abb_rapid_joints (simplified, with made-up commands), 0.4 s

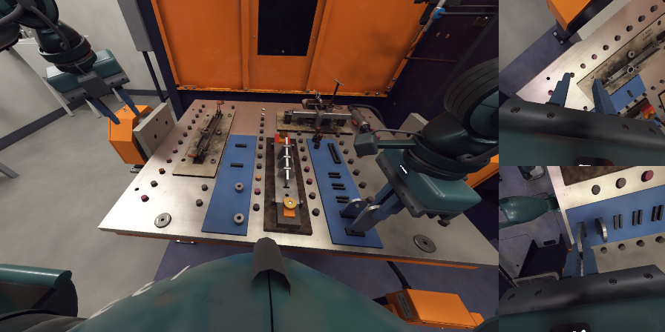R joints 120 64 -100 138 -69 91 -17, 290 -217 108, 0 1 -100, 100 0 0, 6. L joints 108 68 -82 105 -86 99 -101, 457 341 186, 27 0 -96, 63 -76 18, 38. Torso joints 252. Base. Head 5 45. Camera 110 7 382, 70 6 -71, 9 -100 0
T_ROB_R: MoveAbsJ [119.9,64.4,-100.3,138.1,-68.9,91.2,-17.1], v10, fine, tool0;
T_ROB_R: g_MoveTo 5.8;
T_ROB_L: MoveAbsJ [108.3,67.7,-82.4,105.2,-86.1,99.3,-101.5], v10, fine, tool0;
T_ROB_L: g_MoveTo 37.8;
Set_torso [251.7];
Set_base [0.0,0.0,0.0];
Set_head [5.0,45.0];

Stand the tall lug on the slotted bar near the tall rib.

T_ROB_R: MoveAbsJ [125.3,57.6,-95.9,127.6,-60.3,96.9,-19.0], v200, fine, tool0;
T_ROB_R: g_MoveTo 0.4;
Set_base [-0.1,0.0,0.0];
Set_head [4.9,44.9];
